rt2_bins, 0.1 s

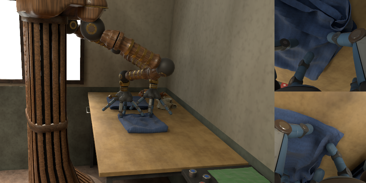R 417 6 831, 0 0 -100, 65 76 0, 50, tips 0 -35 179, 146 0 158, 0 35 179, -146 0 157. L 592 -88 853, -17 -20 -97, 63 74 -26, 50, tips 0 35 179, 146 0 158, 0 -35 178, -146 0 158. Base. Camera -386 -1558 1484, 49 83 -26, 87 -49 7

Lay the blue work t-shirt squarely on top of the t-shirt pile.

0 128 128 128 128 128 128 190 128 128 128 128 128 128 128 128 128 128 128 128 128 128 128 128 128 128 190 128 128 128 128 128 128 128 128 128 128 128 128 128 128 128
